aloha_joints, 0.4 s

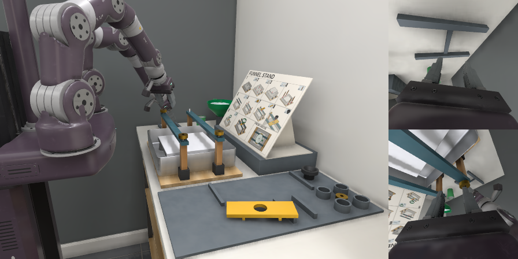R joints -55 9 43 77 0 18 -1, 365 242 200, 32 45 -83, -82 57 0, 44. L joints 40 -2 80 67 -117 -1 81, 425 490 78, 45 36 -82, -16 93 33, 50. Torso joints 699. Base. Camera 192 -804 406, 26 92 -30, 96 -27 -1
[0.693, -0.040, 1.397, 1.161, -2.038, -0.011, 1.421, 0.53, -0.952, 0.153, 0.753, 1.344, 0.006, 0.306, -0.013, 0.47, 0.699, 0.000, 0.000, 0.000]

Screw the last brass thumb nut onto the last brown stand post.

[0.694, -0.039, 1.395, 1.161, -2.038, -0.010, 1.421, 0.53, -0.742, 0.060, 0.803, 1.462, -0.003, 0.234, -0.029, 0.36, 0.699, 0.000, 0.000, 0.000]
